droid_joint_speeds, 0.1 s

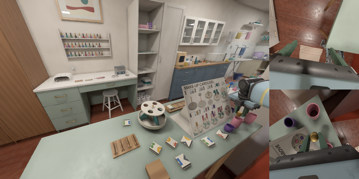R joints 129 78 -100 41 79 -85 -112, 382 -833 84, -6 -25 -97, -97 26 0, 28. L joints 137 91 -86 127 -77 107 -142, 344 428 169, 1 0 -100, 0 -100 0, 110. Torso joints 361. Base. Camera 215 -34 474, 83 -33 -44, -37 -93 0

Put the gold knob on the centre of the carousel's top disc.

[0.47, 0.08, -0.01, 0.76, -0.21, -0.48, 0.17, 1.00, -0.03, 0.01, -0.03, 0.01, -0.03, -0.04, 0.00, 0.00, 0.015, 0.000, 0.000, 0.00]
